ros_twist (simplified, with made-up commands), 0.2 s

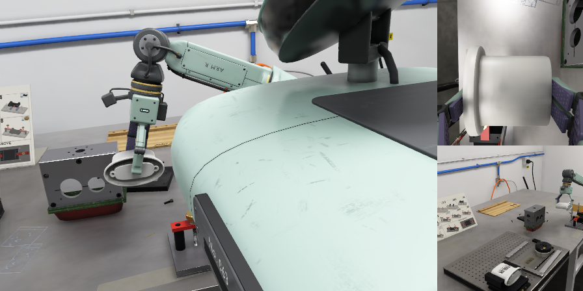R 625 214 200, -6 27 -96, 100 -5 -7, 100. Base. Camera -179 238 516, 91 -24 -35, -27 -96 -6

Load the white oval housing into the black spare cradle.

twist: {linear: {x: -0.084, y: -0.192, z: 0.055}, angular: {x: 0.02, y: -0.09, z: -0.01}}
gripper: {position: 0.091}
cmd_vel: {linear: {x: 0.000, y: 0.000}, angular: {z: 0.00}}
